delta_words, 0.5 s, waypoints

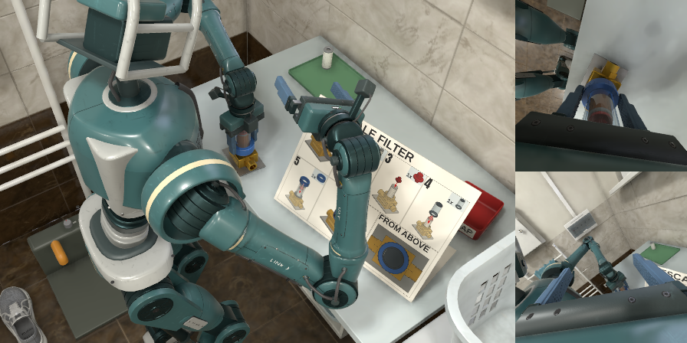R 99 685 794, -30 12 95, 91 33 25, 110. L -34 1073 1016, 1 100 0, 75 -1 66, 62. Base. Camera 1134, 0 76 65, 100 0 0

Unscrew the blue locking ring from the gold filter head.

R right 1 L down 10 ccw 5 close 13 B500500500
